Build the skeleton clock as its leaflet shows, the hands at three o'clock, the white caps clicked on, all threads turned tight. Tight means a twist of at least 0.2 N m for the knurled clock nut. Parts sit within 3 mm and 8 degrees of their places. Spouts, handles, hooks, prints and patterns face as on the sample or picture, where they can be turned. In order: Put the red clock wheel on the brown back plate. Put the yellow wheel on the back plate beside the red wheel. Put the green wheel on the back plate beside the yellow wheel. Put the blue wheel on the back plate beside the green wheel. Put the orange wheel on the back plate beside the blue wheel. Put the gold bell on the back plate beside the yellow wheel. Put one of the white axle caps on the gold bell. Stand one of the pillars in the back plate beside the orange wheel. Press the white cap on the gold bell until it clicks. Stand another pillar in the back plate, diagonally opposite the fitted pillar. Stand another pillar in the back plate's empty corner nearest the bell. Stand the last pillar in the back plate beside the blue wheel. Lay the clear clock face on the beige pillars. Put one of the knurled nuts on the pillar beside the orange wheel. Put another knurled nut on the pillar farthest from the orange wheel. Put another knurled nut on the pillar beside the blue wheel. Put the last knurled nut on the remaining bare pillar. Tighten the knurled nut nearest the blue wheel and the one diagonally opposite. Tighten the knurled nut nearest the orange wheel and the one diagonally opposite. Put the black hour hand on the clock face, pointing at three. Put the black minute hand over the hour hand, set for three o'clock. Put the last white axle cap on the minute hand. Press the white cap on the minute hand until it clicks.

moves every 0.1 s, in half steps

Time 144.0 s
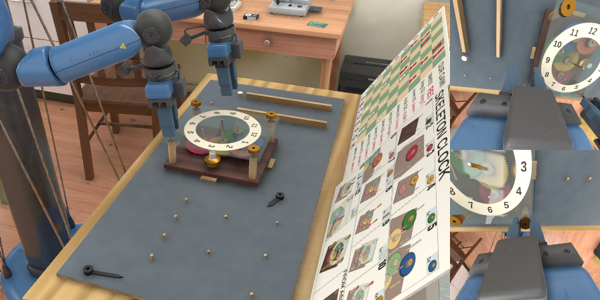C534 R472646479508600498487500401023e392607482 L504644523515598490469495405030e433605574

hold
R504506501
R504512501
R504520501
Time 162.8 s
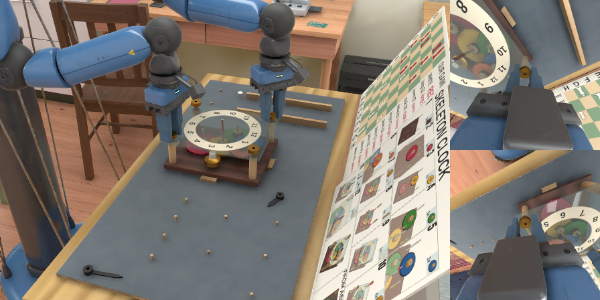C534 R471649480501600500557499582025e395607482 L528649502500600500593500535023e466584550

R503502503500600500500 L502504501500602500500
R504504501500602500500 L502504501500602500500
R504504501500602500500 L502504501500600500500
R504504501500600500500 L504504501499600502500
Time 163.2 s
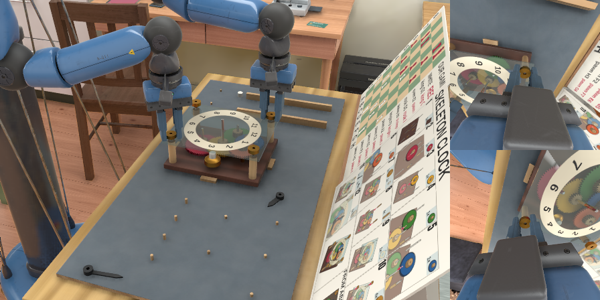C534 R471649480501600500598499519023e395607482 L528649502500600500592499460022e466585550

R504502501502600501500 L504504501500602500500
R504504501502602501500 L504504501500602500500
R504504501500602500500 L504504501500602500500
R504504501500600500500 L504504501500600500500
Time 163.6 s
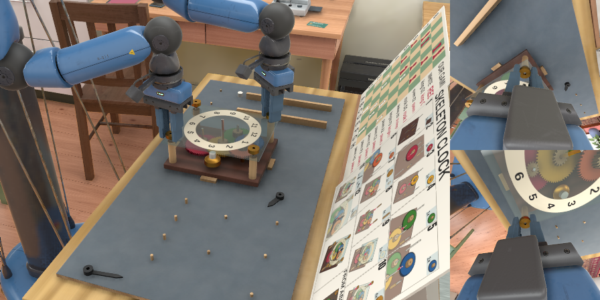C534 R471649480500600500583499444023e395607482 L528649502500600499536499407022e466585550

R504504501500600500500 L504504501502600501500
R504504501500602500500 L504504501500602500500
R504504501502602501500 L504504501500602500500
R504504501502600501500 L504504501502600501500
